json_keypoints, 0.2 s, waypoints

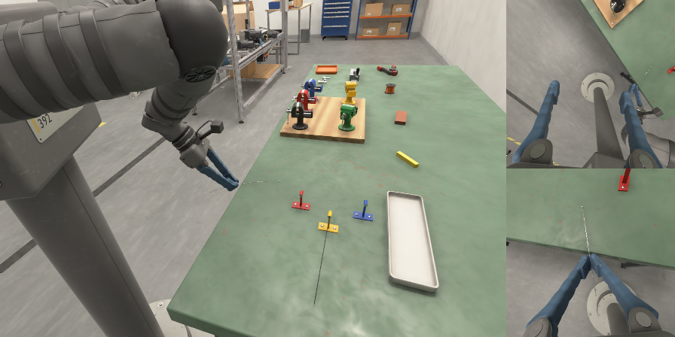R 413 67 3, 56 -5 -83, -9 -100 0, 0. L 407 330 281, 0 0 -100, 28 -96 0, 124. Camera 446 -538 449, 4 83 -55, 99 -9 -7
{"right": {"points": [346.2, 73.4, 102.0, 414.4, 77.0, 2.9, 412.6, 57.1, 3.0]}, "left": {"points": [407.1, 330.2, 401.2, 427.7, 260.7, 281.5, 386.9, 398.8, 280.9]}}

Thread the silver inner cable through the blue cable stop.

{"right": {"points": [346.2, 73.3, 102.0, 414.4, 76.9, 2.9, 412.7, 57.0, 2.9]}, "left": {"points": [406.9, 330.2, 401.2, 427.5, 260.7, 281.5, 386.7, 398.8, 280.9]}}
